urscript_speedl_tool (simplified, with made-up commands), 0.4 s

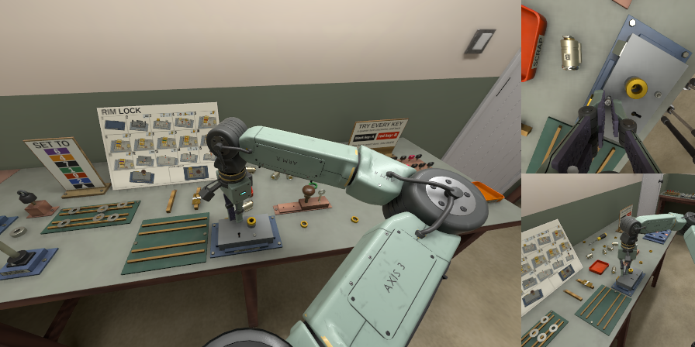R -67 425 351, 0 100 0, 59 0 -81, 8. Base. Camera 490, 0 61 79, 100 0 0

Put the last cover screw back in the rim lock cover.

speedl(in_tool([0.001, -0.001, 0.019, 0.00, 0.00, 0.00]), a=5)
rq_move(244)
set_base([0.000, 0.000, 0.000])
